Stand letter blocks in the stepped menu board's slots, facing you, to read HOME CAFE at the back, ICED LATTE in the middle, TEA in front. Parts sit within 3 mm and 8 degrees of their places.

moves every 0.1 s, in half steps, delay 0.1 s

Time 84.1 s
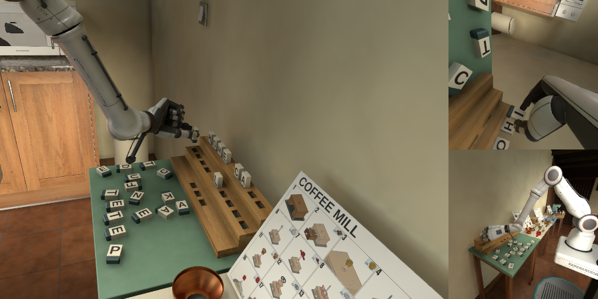C527 R484618515588530536462499593012t521543676i522590678m510564589r485560580l469559573e400505429

hold
hold
R502496498502500498500
hold
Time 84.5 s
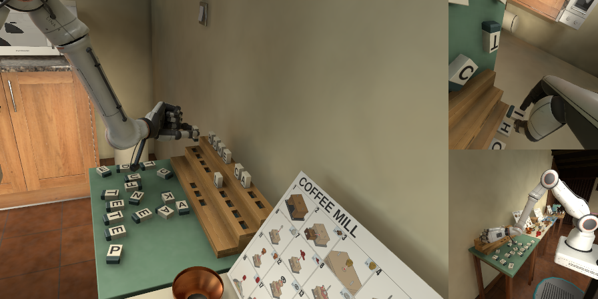C527 R484618516590520539460500592012t521543676i522590678m510564589r485560580l469559573e402509431

hold
R498516498502500500500
R498532496504502500500
R500540496
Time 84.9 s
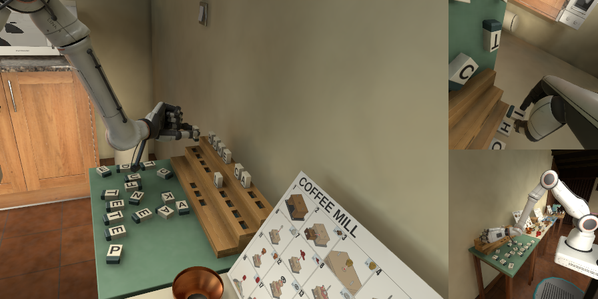C527 R484619516590519539460500592012t521543676i522590678m510564589r485560580l469559573e403510432

R498536498
R498528498
R498520498
R498516498
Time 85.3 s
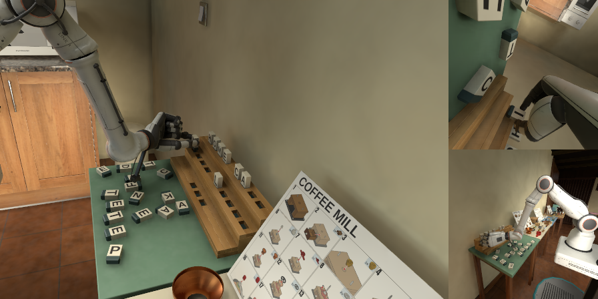C527 R484627516590519539461498592012t521543676i522590678m510564589r485560580l469559573e407516435

R500512498
hold
hold
R498498498
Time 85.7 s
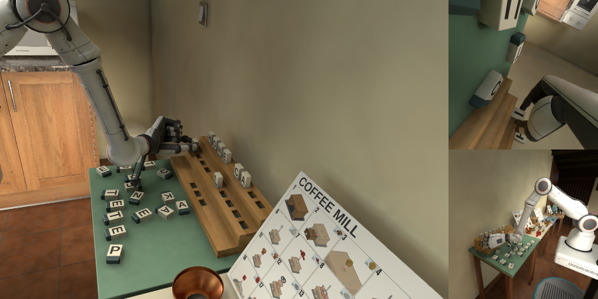C527 R484631516590519539461499592012t521543676i522590678m510564589r485560580l469559573e409519436

R498498498
hold
hold
hold
R500496496
